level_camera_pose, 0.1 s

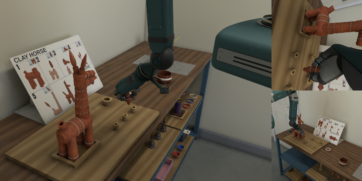R -14 477 871, -1 79 62, -96 16 -21, 15, tips 16 30 124, 21 61 125, 4 59 125. Base. Camera 648, 2 46 89, 100 -4 0
R496619468499579562404516479015t500500500i500500500m500500500 B500500500

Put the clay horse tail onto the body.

R493616455493578563410522463000t501512497i500492497m500496498
